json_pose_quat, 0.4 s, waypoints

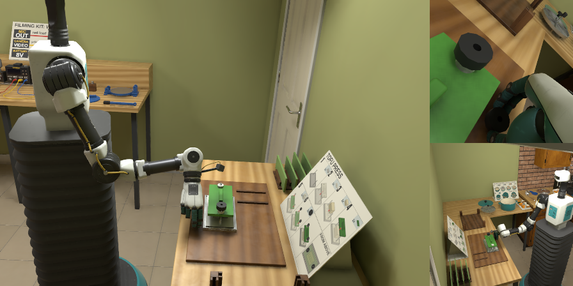R 424 -402 36, 0 0 -100, -17 -99 0, 28, tips 15 25 124, 24 69 125, 7 68 125, -10 40 61, -21 40 55. Base. Camera 174 -1401 816, 26 87 -42, 96 -26 6
{"arm": {"position": [0.424, -0.402, 0.036], "rotation": [0.002, 0.996, -0.084, -0.001], "gripper": 0.028, "thumb": [0.015, 0.025, 0.124], "index": [0.024, 0.069, 0.125], "middle": [0.007, 0.068, 0.125], "ring": [-0.010, 0.040, 0.061], "little": [-0.021, 0.040, 0.055]}, "base": [0.000, 0.000, 0.000]}

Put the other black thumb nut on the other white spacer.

{"arm": {"position": [0.426, -0.400, 0.084], "rotation": [0.001, 0.997, 0.080, -0.001], "gripper": 0.013, "thumb": [0.016, 0.043, 0.119], "index": [0.023, 0.060, 0.123], "middle": [0.006, 0.058, 0.122], "ring": [-0.009, 0.041, 0.057], "little": [-0.021, 0.040, 0.052]}}
